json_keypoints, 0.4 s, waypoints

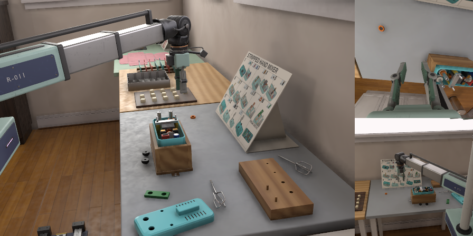R 674 482 186, 0 -1 -100, 17 -99 1, 37. Base. Camera 493 -791 562, 12 93 -36, 99 -14 -5
{"arm": {"points": [673.4, 482.9, 306.5, 668.8, 510.3, 186.3, 678.4, 454.2, 186.6]}, "base": [0.0, 0.0, 0.000]}

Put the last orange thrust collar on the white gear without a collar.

{"arm": {"points": [726.0, 591.1, 246.3, 736.1, 618.2, 126.4, 716.7, 564.7, 126.2]}}
